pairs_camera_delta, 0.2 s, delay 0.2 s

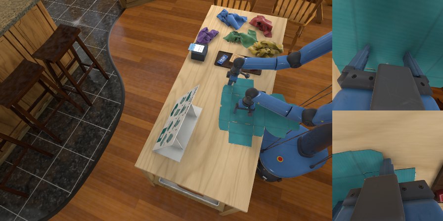R 475 -202 1551, 1 47 88, 22 -86 46, 0. L 522 12 1427, 7 49 87, 98 14 -16, 90. Base. Camera 1296, -7 -49 -87

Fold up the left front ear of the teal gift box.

R: position x=-2 y=+0 z=-8 rotation rx=-0.5 ry=+0.0 rz=-0.1 | L: position x=+1 y=+3 z=+7 rotation rx=+0.2 ry=+0.0 rz=+0.0 grip=-1 | base forward=+0 left=+0 turn_left=+0.0
